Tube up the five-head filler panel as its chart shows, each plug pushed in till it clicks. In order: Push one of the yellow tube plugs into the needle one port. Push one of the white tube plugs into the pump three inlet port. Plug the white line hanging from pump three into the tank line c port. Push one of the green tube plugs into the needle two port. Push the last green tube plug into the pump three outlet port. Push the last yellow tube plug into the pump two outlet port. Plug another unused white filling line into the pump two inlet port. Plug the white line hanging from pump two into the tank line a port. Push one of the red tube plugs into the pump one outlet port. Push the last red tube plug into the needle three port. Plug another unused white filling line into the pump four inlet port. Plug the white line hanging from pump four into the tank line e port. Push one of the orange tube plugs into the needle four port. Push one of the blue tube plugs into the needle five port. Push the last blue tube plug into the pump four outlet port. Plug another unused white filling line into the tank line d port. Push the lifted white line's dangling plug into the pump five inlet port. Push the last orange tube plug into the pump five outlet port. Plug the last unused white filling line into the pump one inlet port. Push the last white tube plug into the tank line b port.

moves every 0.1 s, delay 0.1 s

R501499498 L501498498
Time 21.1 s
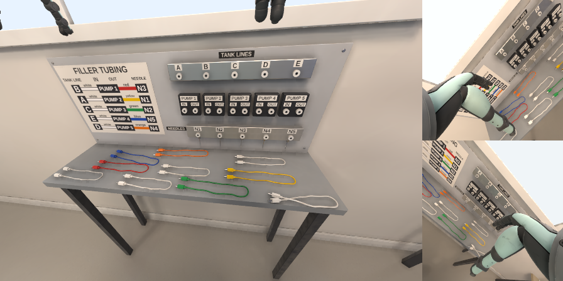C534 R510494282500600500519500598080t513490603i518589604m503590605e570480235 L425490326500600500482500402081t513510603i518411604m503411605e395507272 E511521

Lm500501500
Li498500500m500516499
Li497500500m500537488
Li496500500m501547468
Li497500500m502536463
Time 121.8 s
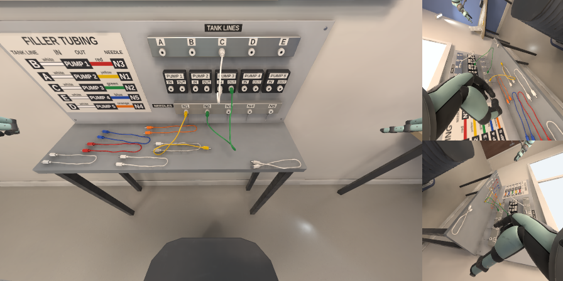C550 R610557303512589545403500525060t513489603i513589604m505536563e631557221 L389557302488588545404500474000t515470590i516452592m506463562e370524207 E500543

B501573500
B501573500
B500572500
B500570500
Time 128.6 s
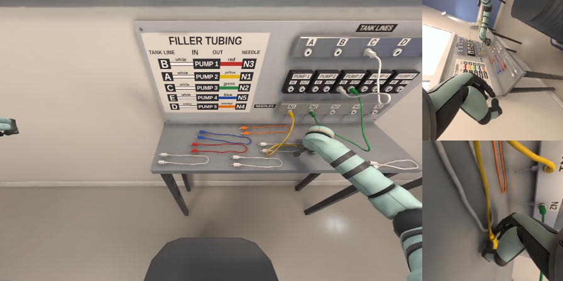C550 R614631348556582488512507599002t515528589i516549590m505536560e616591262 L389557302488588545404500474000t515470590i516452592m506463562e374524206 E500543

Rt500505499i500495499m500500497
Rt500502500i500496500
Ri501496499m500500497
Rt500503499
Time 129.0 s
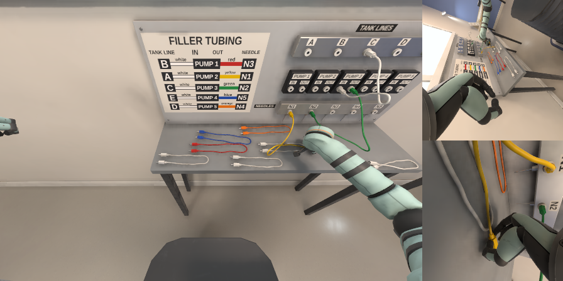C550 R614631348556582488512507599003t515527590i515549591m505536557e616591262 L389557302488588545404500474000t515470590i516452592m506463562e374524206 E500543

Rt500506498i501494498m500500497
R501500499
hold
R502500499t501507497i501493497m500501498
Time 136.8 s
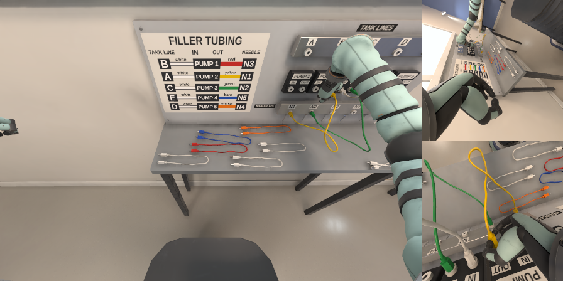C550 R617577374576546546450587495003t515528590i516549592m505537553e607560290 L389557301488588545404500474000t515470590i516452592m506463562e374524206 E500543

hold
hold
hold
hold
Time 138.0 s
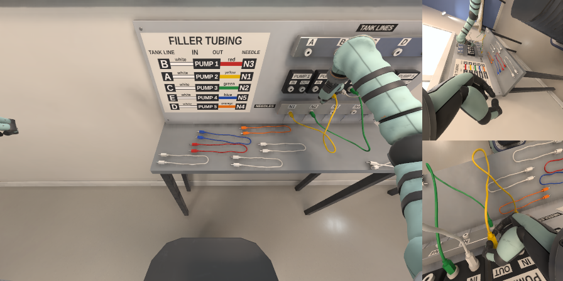C550 R618577374576546546450587495003t515527590i515549591m505537553e607560290 L389557301488588545404500474000t515470590i516452592m506463562e374524206 E500543

R501501506
R500499504
R500498503
R500497503499499500500
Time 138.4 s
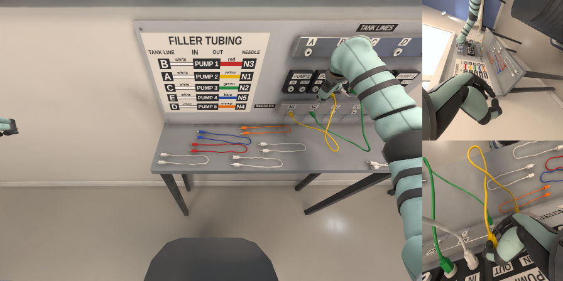C550 R618578376576546546450586495003t515527591i515549591m505537553e604559292 L389557301488588545404500474000t515470590i516452592m506463562e374524206 E500543

R499497504498499500500
R499497503498499500500
R499497502498499500500
Rt500508497i502492495
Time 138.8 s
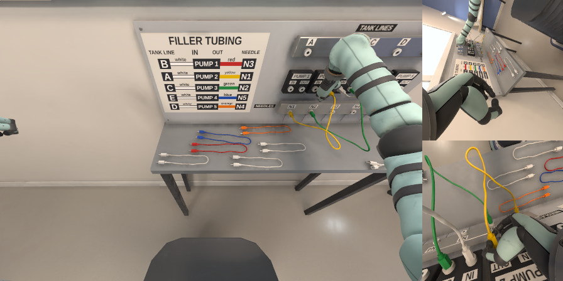C550 R618577378575548545450586491003t515527590i515549591m505537553e602557295 L389557301488588545404500474000t515470590i516452592m506463562e374524206 E500543

Rt500509496i502491494
Rt500510496i502490494
Rt500512495i502489493
Rt500513494i502487492
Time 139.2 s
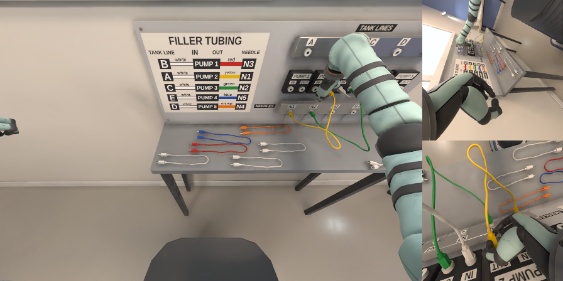C550 R617577378575548545450586491003t515528590i515549591m505537553e601557295 L389557302488588545404500474000t515470590i516452592m506463562e374524206 E500543

hold
Rt501514493i503486491
R499499502501500500500t501518490i502483488
R500499504
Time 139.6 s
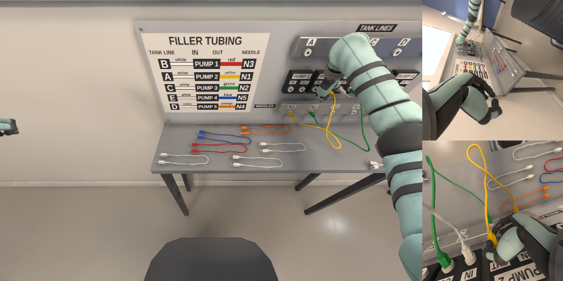C550 R617577378575548546450586492002t515528590i515549591m505537553e601557295 L389557302488588545404500474000t515470590i516452592m506463562e374524206 E500543

R500498504i504482488
R499497504501500500500
hold
R499498504
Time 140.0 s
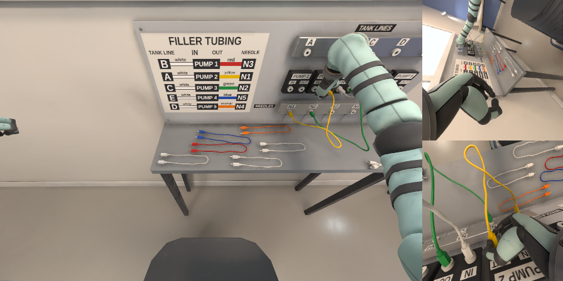C550 R618577380575547546451587492001t515529589i515549591m505537553e600557296 L389557302488588545404500474000t515470590i516452592m506463562e374524207 E500543

hold
R499499504
R499499505
R498499505
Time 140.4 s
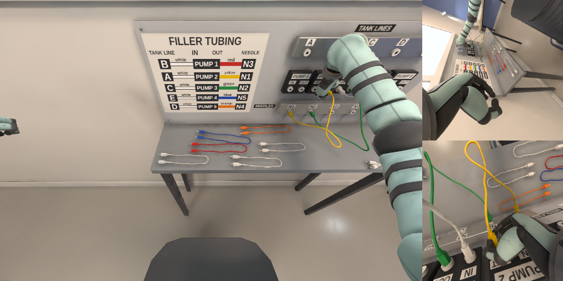C549 R618577380575547546451587492001t516529589i516549591m505537553e599557297 L389557302488588545404500474000t515470590i516452592m506463562e374524207 E500543

R498498505
hold
hold
hold
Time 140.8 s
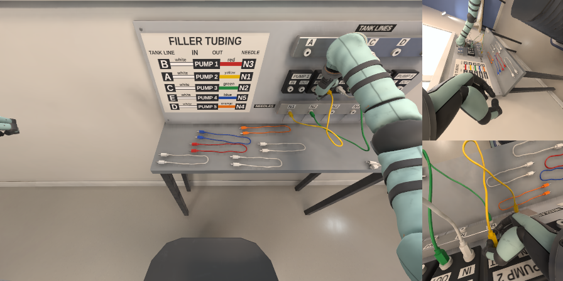C550 R617577381575547546451587492001t516529589i515549591m505537553e599556297 L389557302488588545404500474000t515470590i516452592m506463562e374524207 E500543

hold
R499498499t500514494i503485490
R499498496t500511496i503487492
Rt499509497i502488493
Rt500507497i502492495
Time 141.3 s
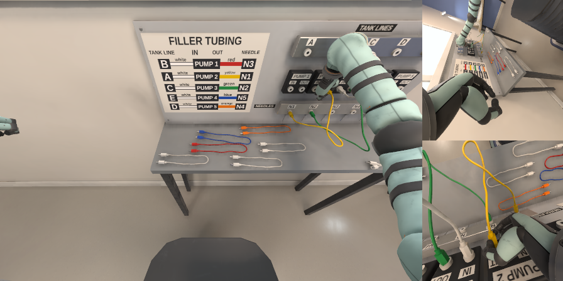C550 R617577380575547546451587492002t515528590i515549591m505537553e600557295 L389557302488588545404500474000t515470590i516452592m506463562e374524206 E500543

Rt500503499i500497499
R500499499t500500499i499500500
Rt500500499i499501500
Rt500499499i500502499
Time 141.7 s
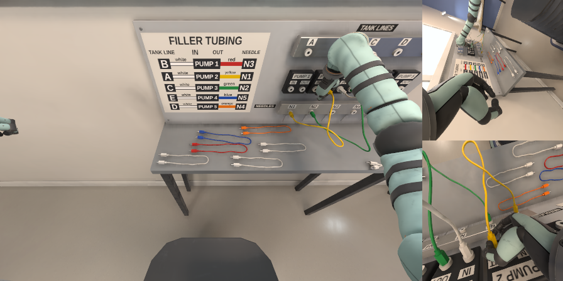C550 R617577380575547546450587492005t515526591i515550592m505537553e600557295 L389557301488588545404500474000t515470590i516452592m506463562e374524206 E500543

Rt500498499i500502499
Rt500495500i499506499m500500501
Rt499494501i499506500m500499505
Rt499497501m500500506
R501498498t499500500m500500505
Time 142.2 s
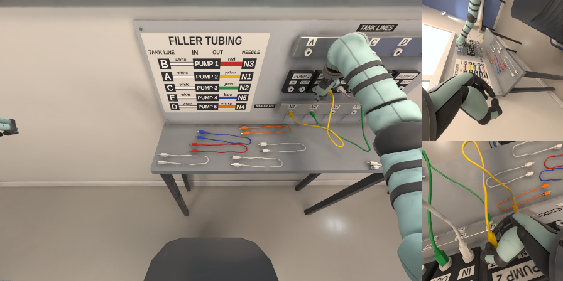C550 R617577380575547546450587492013t515521590i515556591m505537555e600557295 L389557301488588545404500474000t515470590i516452592m506463562e374524206 E500543

R501498497m500500505
R500498498t500501500
Rm500500503
hold
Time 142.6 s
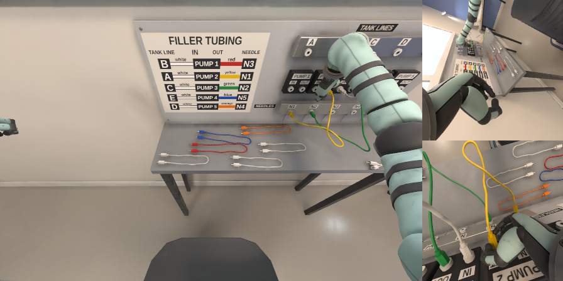C550 R617577379575547546450587492012t514522591i514557591m505537562e600557295 L389557301488588545404500474000t515470590i516452592m506463562e374524206 E500543

hold
R495495489
R490491479t500503500i500498501
R487489467500498501500t500505500i500496501
R483490459499495504500i500495500
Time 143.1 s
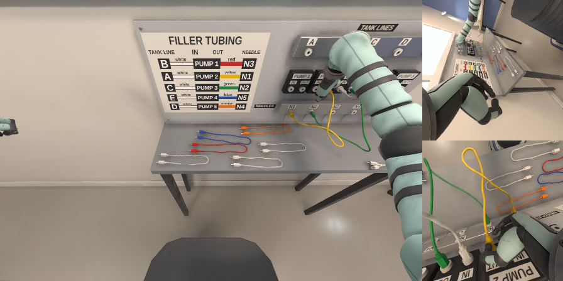C550 R614575374575547547450587492011t514523591i514556592m505537562e607559290 L389557301488588545404500474000t515470590i516452592m506463562e374524206 E500543

R476498457498490507500i501494500
R469508459497484510500i501494500
R462514466496480512500t501501500e515514479
R457517473495478514500t500502500
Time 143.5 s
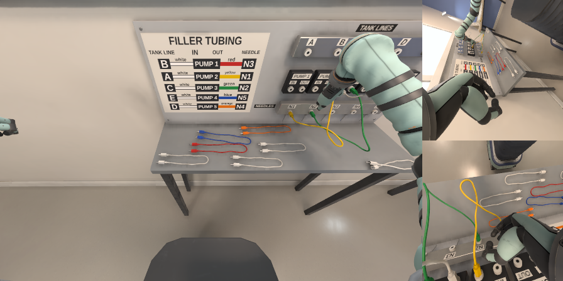C550 R601576357559555559444581481004t514527591i515550592m505537562e617563279 L389557301488588545404500474000t515470590i516452592m506463562e374524206 E500543

R457519479494477514500t500502500
R458518482493477513500t500499499
R459517482492477513500t500501498i500497498m500500499
R461517483491477513500t500502500i500500499m500500501e492517503
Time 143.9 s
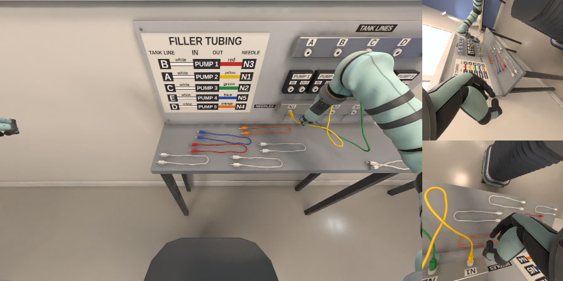C550 R582585348525569568441567454002t514528590i516548592m505537562e617570276 L389557302488588545404500474000t515470590i516452592m506463562e374524206 E500543

R461517483490476512500i500501500e489517507
R460516484490476511500m500500501e487514509
R460517484489477510500e485512511
R459517483488477509500e482511514
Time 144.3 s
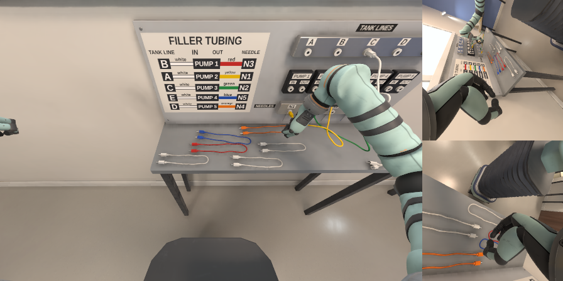C550 R563593341490580559453549427000t514530590i516548592m505537563e612576280 L389557302488588545404500473000t515470590i516452592m506463562e374524206 E500543

R457518482487477508500e479511516
R456520482487478507500
R455524483488479506500
R456527482489481505500
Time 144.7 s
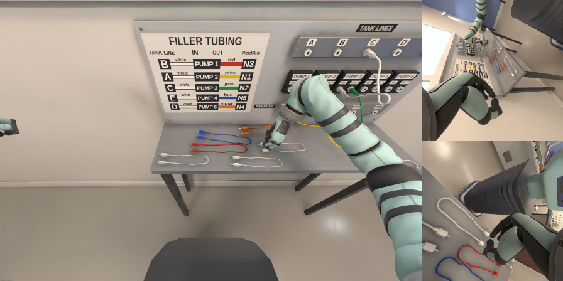C550 R543603332464587535477528407000t514530591i516549592m505537563e602581287 L389557302488588545404500473000t515470590i516452592m506463562e374524206 E500543

R462530484491485504500
R471531487494490502500t500497500i499503500
R483528492497495501500t500492500i499508500
R493523496
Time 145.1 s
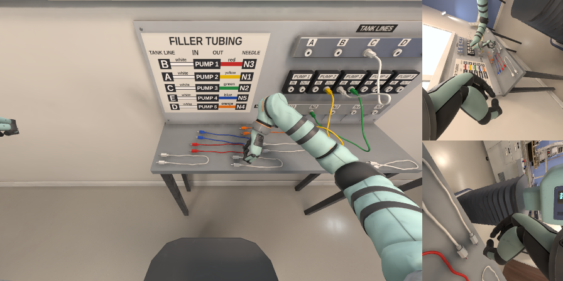C550 R527616326455588516496516401002t514529591i515550592m505537563e591589289 L389557301488588545404500473000t515470590i516452592m506463562e375524206 E500543

R499516498e492514495
R501508498e495509496
R501502499
hold
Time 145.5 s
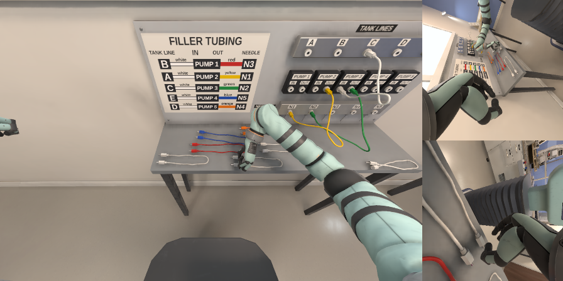C550 R526623325455588516496515401011t514522591i515556592m505537563e589593288 L389557302488588545404500474000t515470590i516452592m506463562e374524206 E500543

R501499499
hold
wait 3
R502499500
hold
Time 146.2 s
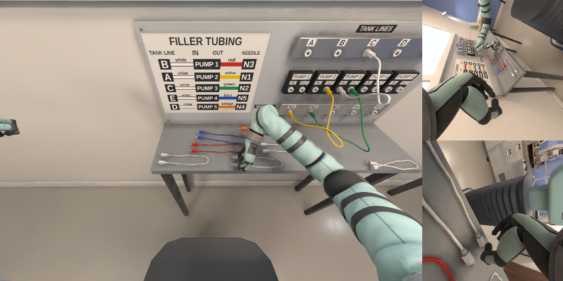C550 R526623326455588516496516401012t514522591i515557592m505537563e589593288 L389557302488588545404500474000t515470590i516452592m506463562e375524206 E500543

hold
hold
R501506500500499501500
R501514500500498502500
R501514500
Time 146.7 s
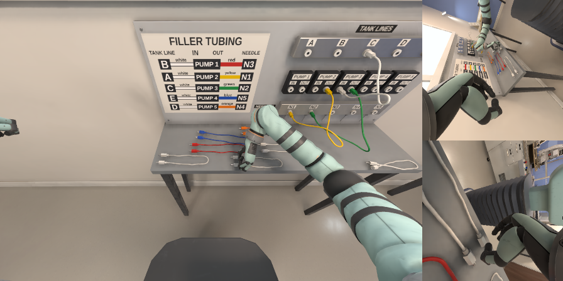C550 R526626326454588515497515401012t514522591i515557592m505537563e588595287 L389557302488588545404500474000t515470590i516452592m506463562e375524206 E500543

R501511499
R501508499
R501505499
R501502499
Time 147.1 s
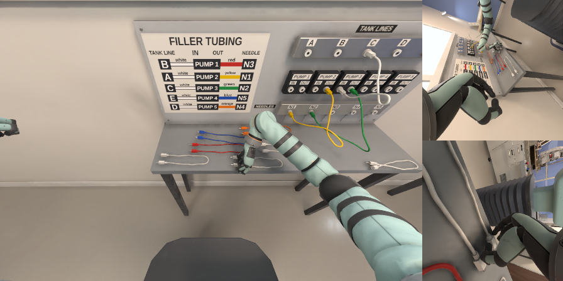C550 R526630326453587515497515401012t514522591i515556592m505537563e587597285 L389557302488588545404500474000t515470590i516452592m506463562e375524206 E500543

hold
hold
Rt500505500i500496501
hold
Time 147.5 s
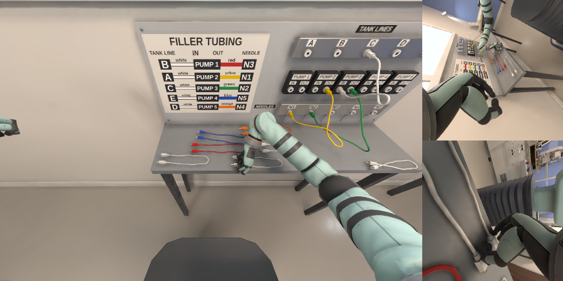C550 R526631326453587515497515401011t514522591i514556591m505537563e587597286 L389557302488588545404500474000t515470590i516452592m506463562e375524207 E500543

Ri501495501
Rt501503500i501495500
Ri501495500
Rt500499499i500498499
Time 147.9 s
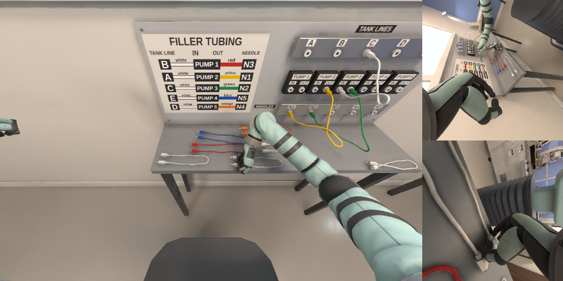C550 R526631326453587515497515401005t514526591i515551592m505537563e587597286 L389557302488588545404500474000t515470590i516452592m506463562e374524207 E500543

Rt501504497i501494497m500500498
Rt502510494i502491494m500500497
Rt502512494i502490494
Rt502513494i502489495m500500497
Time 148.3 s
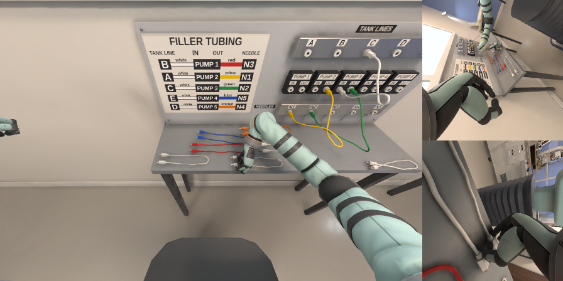C550 R526631326453587515497516401004t514526590i516549590m505537561e587597286 L389557302488588545404500474000t515470590i516452592m506463562e375524206 E500543

hold
Rm500500497
hold
hold
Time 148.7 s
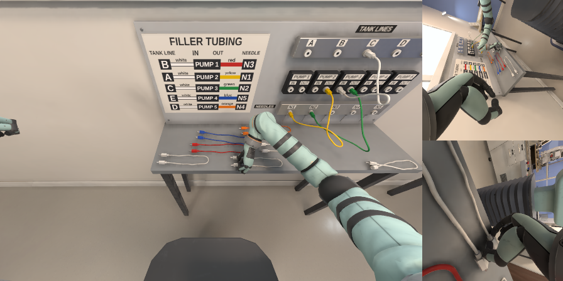C550 R526631326453587515497515401004t514526590i517549591m505537557e587597286 L389557302488588545404500474000t515470590i516452592m506463562e375524207 E500543

R503490502t502513493m500500497
R504478504500501500500
R505466506502504500500t502511494i500491495
R507457507504507500500t501507497i499494498m500501498e512480508
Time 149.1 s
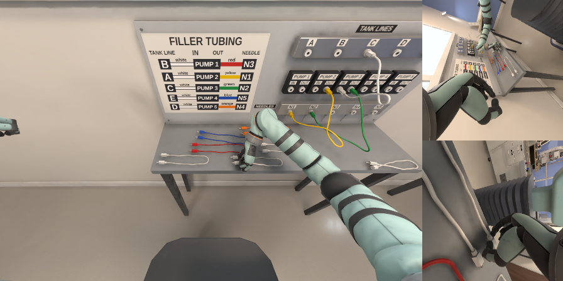C550 R527625327454587516496516401003t515527590i517549591m505537555e590592288 L389557302488588545404500474000t515470590i516452592m506463562e374524206 E500543

R511453508505511499500t501506497i499495498e515479506
R514452509506514498500t501508496i500494497e517477504
R518454511507517498500t502509495i501493496
R522456512508519497500t501510495i501491496
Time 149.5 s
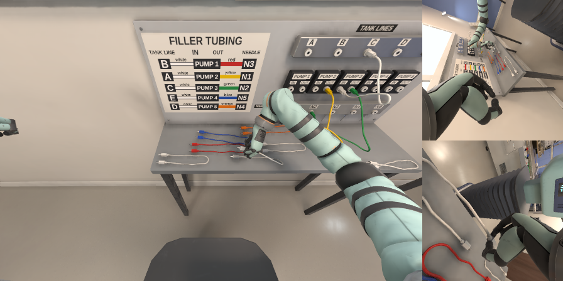C550 R532604332460586532478525406004t515527590i515549591m505538553e598582289 L389557301488588545404500474000t515470590i516452592m506463562e375524206 E500543

R526458512508520496500t501509495i501493496
R528461512508521495500t501506497i501496498
R531464512508522494500i501495498
R534467512508522494500i501496498e516478494
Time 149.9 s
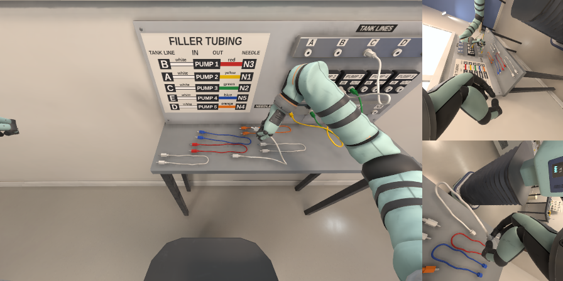C550 R544587339480583552453538421004t515527590i515549591m505538553e606570288 L389557301488588545404500474000t515470590i516452592m506463562e374524206 E500543

R537469512508523493500t500506497i501495498e515479493
R540473512507524491500t500508496i501494497
R543478512506524491500t500509495i501493496
R544483511506523491500t500508496i501494497
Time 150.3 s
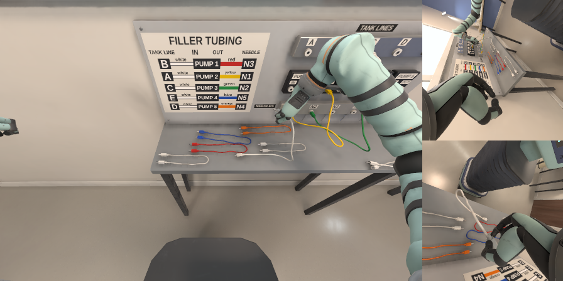C550 R562574345510577563434553446004t516527590i515549591m505538553e613560284 L389557301488588545404500474000t515470590i516452592m506463562e374524206 E500543

R546490509505523490500t500506497i501495498
R548497508503522490500t500508496i501494497e509492490
R549502507503521490500t500509495i501493496e508497490
R548506508502520490500t501510495i502491496e506499492
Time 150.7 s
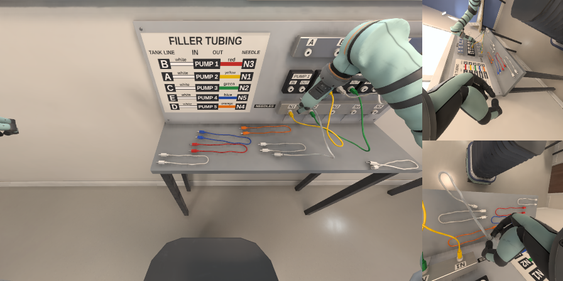C550 R583571350541569559428565474004t515527590i515549591m505538553e618556279 L389557302488588545404500474000t515470590i516452592m506463562e374524206 E500543

R545511510501519491500t501512494i502490495e502503497
R541514514501517492500t501513493i502489494
R530513526501514493500
R518509537500511494500t501514493i502488493
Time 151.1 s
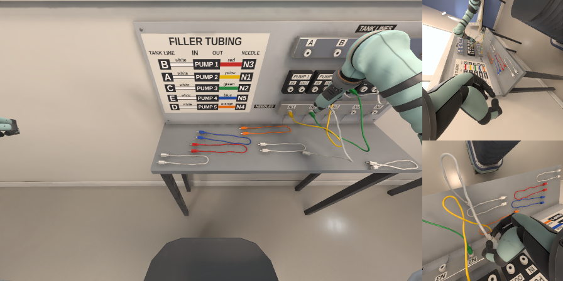C550 R603576356564562545433574495004t515527590i515549591m505538553e616558281 L389557302488588545404500474000t515470590i516452592m506463562e374524206 E500543

R508504537500506496500
R501501530
R498499518
R498499508
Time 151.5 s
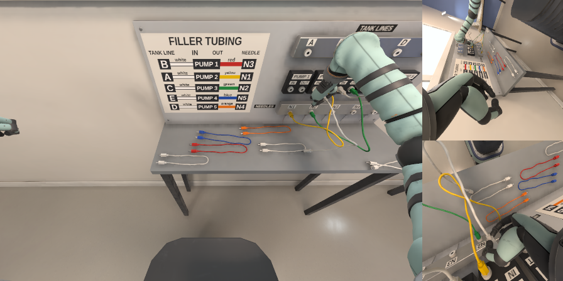C550 R607578370570560539435576500003t515527590i517549592m505538553e607558290 L389557301488588545404500473000t515470590i516452592m506463562e374524206 E500543

R499499503t501512494i500489494
Rt501508497i500493497
Rt501506497i501494497
hold
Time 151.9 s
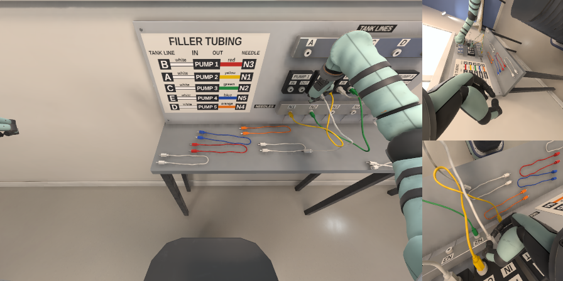C550 R606578372570559540436576500004t515527591i515549592m505538553e605558292 L389557301488588545404500474000t515470590i516452592m506463562e374524206 E500543

hold
hold
hold
hold
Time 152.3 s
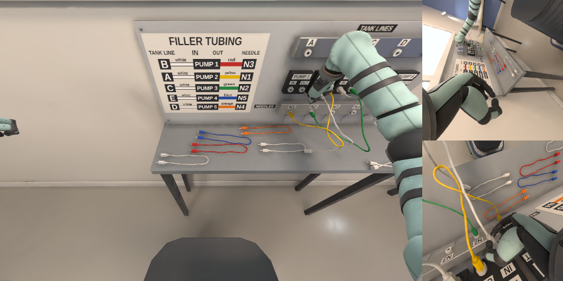C550 R606578372570559540436577499004t515527591i516549592m505538553e606558291 L389557301488588545404500474000t515470590i516452592m506463562e374524206 E500543

hold
hold
R499496502
R498493504
R498494505
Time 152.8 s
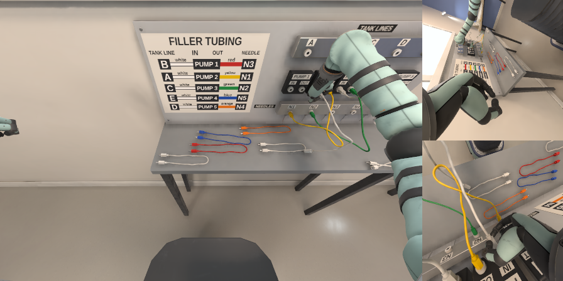C550 R606577373570559540436576499004t515527591i516549592m505538553e604557292 L389557301488588545404500474000t515470590i516452592m506463562e374524206 E500543

R499497505
R500499504501501500500
R500500503503503500500
R499500503506504500500t500507496
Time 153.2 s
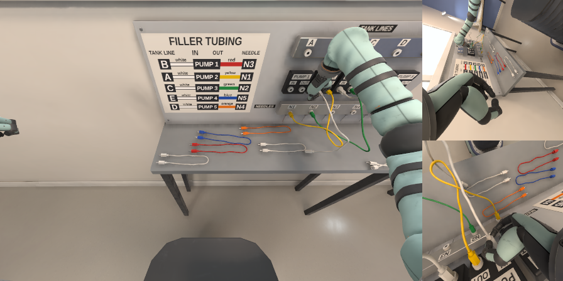C550 R605577375571558540436576502004t516527590i516549592m505538553e602557294 L389557302488588545404500474000t515470590i516452592m506463562e374524206 E500543

R498501505507505500500t499509496i500492497
R499500504505504500500t500510496i501491496
Rt499511495i501490495
Rt500512494i502488493
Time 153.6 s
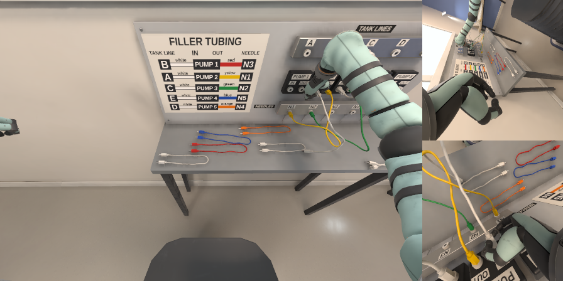C550 R605577377573556540436576511004t516527590i516549592m505538553e603558294 L389557302488588545404500474000t515470590i516452592m506463562e374524207 E500543

Rt500513493i502487492
hold
hold
hold
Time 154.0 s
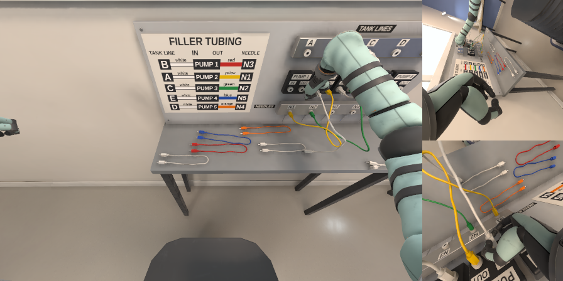C550 R605577377573556540436576511004t517527590i515549592m505538553e603558294 L389557302488588545404500474000t515470590i516452592m506463562e374524207 E500543

hold
hold
hold
hold
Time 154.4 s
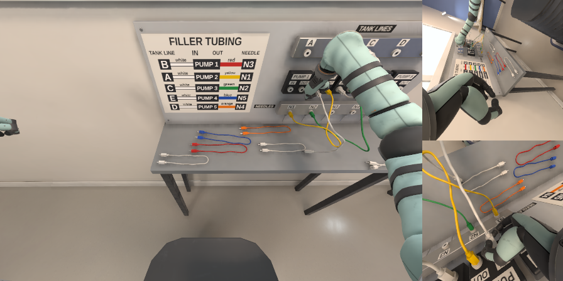C550 R605577377573556540436576511004t517527590i515549592m505538553e603558294 L389557302488588545404500474000t515470590i516452592m506463562e374524207 E500543

R501499498
R501499495
R501499493t498512494i502489493
R501498491t498508497i502492496
